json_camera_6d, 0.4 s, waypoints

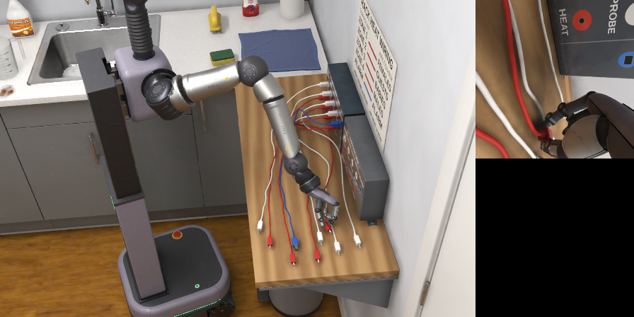R 261 192 1707, -3 99 14, 99 5 -13, 0, tips 7 31 103, 21 46 105, 5 36 58, -8 34 52. Base. Camera 1328, -5 -73 -68
{"arm": {"position": [0.261, 0.192, 1.707], "rotation": [0.137, -0.133, 0.982, 0.990, 0.050, -0.132], "gripper": 0.000, "thumb": [0.007, 0.031, 0.103], "index": [0.021, 0.046, 0.105], "middle": [0.005, 0.036, 0.058], "ring": [-0.008, 0.034, 0.052]}, "base": [0.000, 0.000, 0.000]}

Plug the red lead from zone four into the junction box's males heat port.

{"arm": {"position": [0.260, 0.136, 1.699], "rotation": [-0.091, -0.121, 0.988, 0.988, -0.134, 0.074], "gripper": 0.000, "thumb": [0.017, 0.048, 0.097], "index": [0.016, 0.030, 0.098], "middle": [0.005, 0.036, 0.054], "ring": [-0.008, 0.034, 0.049]}, "base": [0.000, 0.000, 0.000]}
